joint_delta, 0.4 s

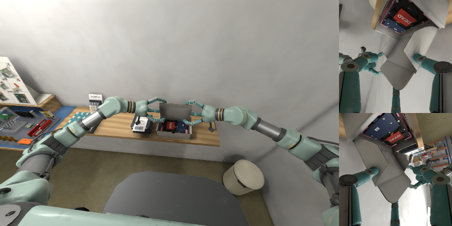R joints 58 47 -71 106 -100 32 104, 549 -56 192, 38 83 -41, -53 56 64, 88, tips 0 -51 147, 45 26 147, -47 25 147. L joints 45 46 -49 102 110 -50 -71, 550 97 193, 34 -84 -41, 55 53 -64, 88, tips 0 51 147, 45 -26 147, -47 -25 146. Torso joints 457. Base. Head 6 46. Camera 107 8 644, 69 7 -72, 10 -100 0

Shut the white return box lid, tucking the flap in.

R557488459470564608254498t500501501i500500500m502501499 L551486474469557364387498t500498500i500500500m504498500 B500500500 E499500
